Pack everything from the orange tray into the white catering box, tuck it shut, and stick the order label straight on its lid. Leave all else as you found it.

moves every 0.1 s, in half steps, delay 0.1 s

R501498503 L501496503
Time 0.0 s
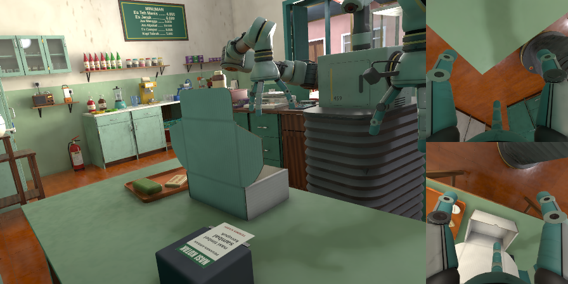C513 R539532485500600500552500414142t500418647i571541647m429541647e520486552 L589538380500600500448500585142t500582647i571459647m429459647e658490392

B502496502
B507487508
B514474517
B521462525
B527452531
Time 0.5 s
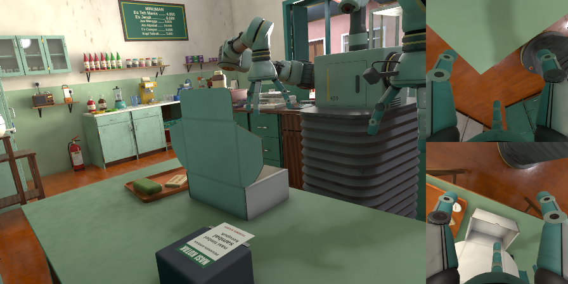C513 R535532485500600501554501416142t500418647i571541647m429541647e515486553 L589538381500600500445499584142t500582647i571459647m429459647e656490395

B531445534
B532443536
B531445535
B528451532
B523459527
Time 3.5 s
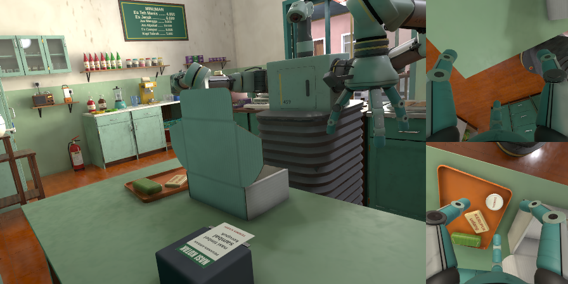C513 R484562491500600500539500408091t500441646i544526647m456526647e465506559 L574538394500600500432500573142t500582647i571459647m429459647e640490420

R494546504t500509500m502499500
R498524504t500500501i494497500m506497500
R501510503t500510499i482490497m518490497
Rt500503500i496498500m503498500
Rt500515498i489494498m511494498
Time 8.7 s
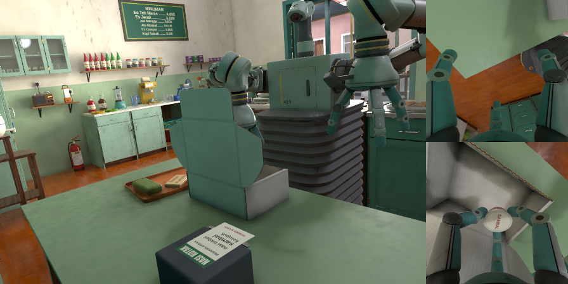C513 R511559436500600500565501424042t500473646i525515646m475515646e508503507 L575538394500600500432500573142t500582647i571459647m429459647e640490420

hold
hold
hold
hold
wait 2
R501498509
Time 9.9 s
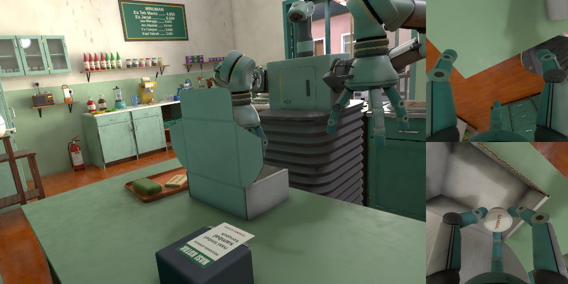C513 R512559434499600500566500425042t500472646i525515646m475515646e512503505 L575538394500600500432500573142t500582647i571459647m429459647e640490420

R502616505
R500622504
R500602506
R501572507
R502538505
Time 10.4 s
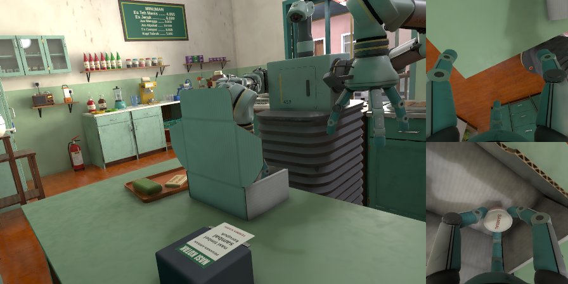C513 R513580434500600500566500425042t500472646i525515646m475515646e511515504 L574538394500600500432500573142t500582647i571459647m429459647e640490420

hold
R500502504
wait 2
Rt500503499i495497498m505497498
R502494505t500501500i498499500m502499500
Rt500499500i501500500m499500500
Rt500498500i502501500m498501500
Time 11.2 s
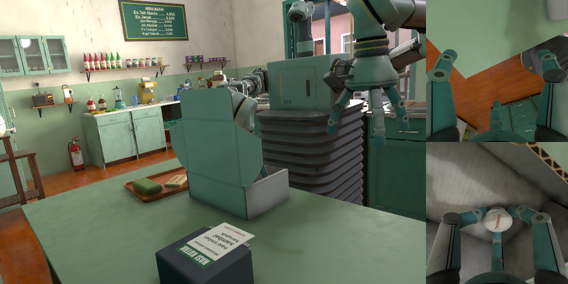C513 R513584434500600500566500425042t500472646i526515646m474515646e511519504 L575538394500600500432500573142t500582647i571459647m429459647e640490420

R500494504t500497500i503502500m497502500
R500490504t500496500i504502500m496502500
R500470504t500487500i510506500m490506500
R501444507t500480500i517509500m484509500
R501408507t500474500i522513500m478513500
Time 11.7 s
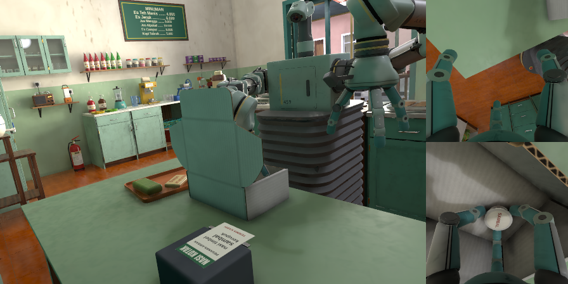C513 R513583434500600500566500425054t500466646i531518647m469518647e511518504 L575538394500600500432500573142t500582647i571459647m429459647e640490420

R498384510t500480500
R489374521500502500500
R474384541500506500500
R455418572500510500500
R436456597500516500500e389478582
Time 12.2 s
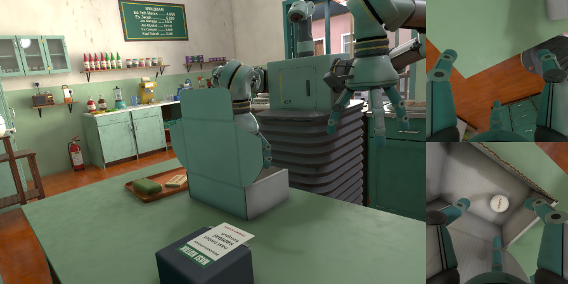C513 R511561436500600500565500424105t500439647i552530647m448530647e508504507 L575538394500600500432500573142t500582647i571459647m429459647e640490420

R423486615501518498500e378500597
R418498620501520498500e387508603
R420500621501520498500e398510605
R422500622500520500500e409510605
R420500621500518500500
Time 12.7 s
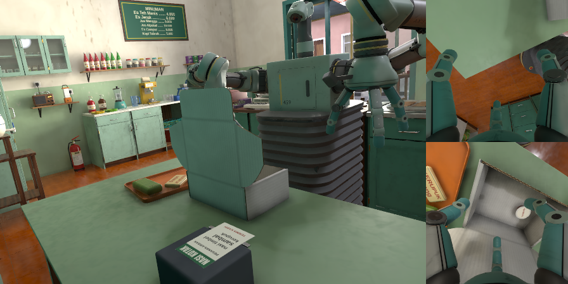C513 R496556457500600500555500417106t500439647i552531647m448530647e484501527 L574538394500600500432500573142t500582647i571459647m429459647e640490420

R420502621500518500500
R415502617503520499500
R413502613503520499500
R400500597502520501500
R386500577500520500500
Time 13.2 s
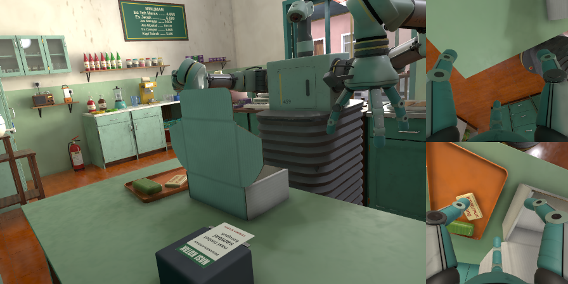C513 R479557481500600500543500410106t500439647i552531647m448530647e468503551 L574538394500600500432500573142t500582647i571459647m429459647e640490420

R371502545500520500500
R366508516500522500500
R369520483500522500500
R379532459499520502500
R399540446499518502500
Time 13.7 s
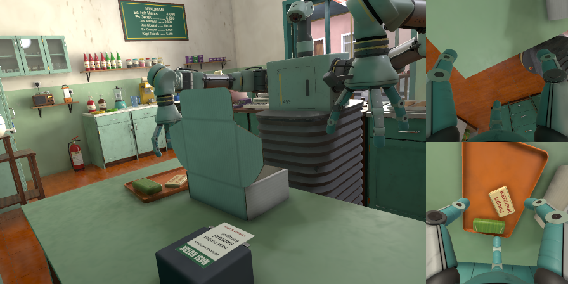C513 R454559489501600500529499404106t500439647i552531647m448530647e465503559 L574538394500600500432500573142t500582647i571459647m429459647e640490420

R420540443501516503500
R444534453499512502500
R462524465499508502500
R480514479
R492504493499502502500
